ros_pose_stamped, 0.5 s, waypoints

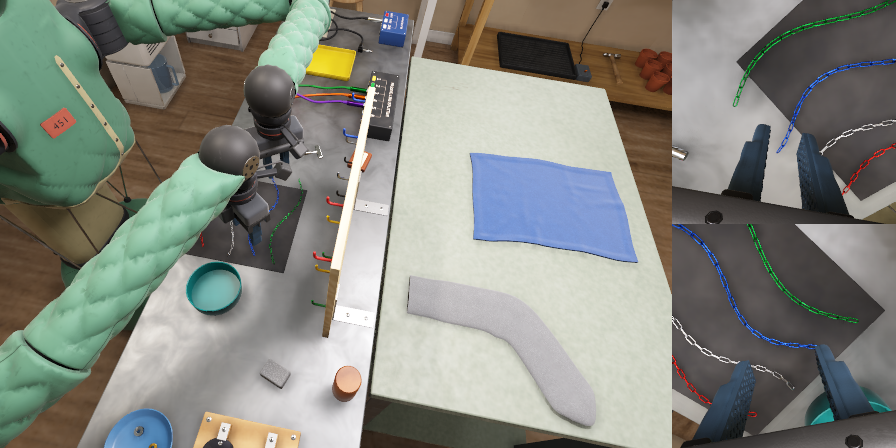R 652 -158 56, 0 0 -100, 85 -52 0, 50. L 649 8 51, 0 1 -100, -73 -69 0, 24. Camera 894 -511 707, -10 54 -84, 96 28 7
right_pose: {position: {x: 0.6518, y: -0.1581, z: 0.0557}, orientation: {x: 0.871, y: 0.490, z: -0.002, w: 0.001}}
right_gripper: {position: 0.0499}
left_pose: {position: {x: 0.6494, y: 0.0082, z: 0.0511}, orientation: {x: -0.919, y: 0.395, z: 0.003, w: 0.003}}
left_gripper: {position: 0.0237}

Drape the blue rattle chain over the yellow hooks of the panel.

right_pose: {position: {x: 0.6473, y: -0.1458, z: 0.0385}, orientation: {x: 0.849, y: 0.528, z: -0.003, w: 0.001}}
left_pose: {position: {x: 0.6503, y: -0.0013, z: 0.0368}, orientation: {x: -0.907, y: 0.422, z: 0.001, w: 0.003}}
